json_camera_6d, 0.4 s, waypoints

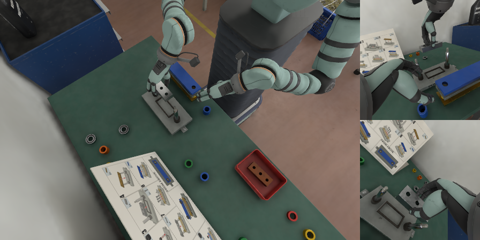R -66 -111 644, 4 36 93, -79 58 -19, 28, tips 12 18 104, 20 59 105, 4 59 105. L 96 -105 673, -36 -7 93, 80 -54 27, 60, tips 13 -3 104, 20 -75 105, 5 -75 106. Base. Camera 1560, -5 -36 -93
{"right": {"position": [-0.066, -0.111, 0.644], "rotation": [0.611, 0.728, -0.310, -0.790, 0.584, -0.187], "gripper": 0.028, "thumb": [0.012, 0.018, 0.104], "index": [0.020, 0.059, 0.105], "middle": [0.004, 0.059, 0.105]}, "left": {"position": [0.096, -0.105, 0.673], "rotation": [-0.485, -0.836, -0.256, 0.796, -0.543, 0.267], "gripper": 0.060, "thumb": [0.013, -0.003, 0.104], "index": [0.020, -0.075, 0.105], "middle": [0.005, -0.075, 0.106]}, "base": [0.000, 0.000, 0.000]}

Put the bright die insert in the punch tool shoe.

{"right": {"position": [-0.064, -0.082, 0.718], "rotation": [0.611, 0.728, -0.311, -0.790, 0.584, -0.186], "gripper": 0.013, "thumb": [0.016, 0.053, 0.090], "index": [0.018, 0.041, 0.100], "middle": [0.004, 0.042, 0.098]}, "left": {"position": [0.095, -0.105, 0.673], "rotation": [-0.485, -0.836, -0.256, 0.796, -0.544, 0.266], "gripper": 0.060, "thumb": [0.012, -0.003, 0.104], "index": [0.020, -0.076, 0.106], "middle": [0.005, -0.076, 0.106]}, "base": [0.000, 0.000, 0.000]}
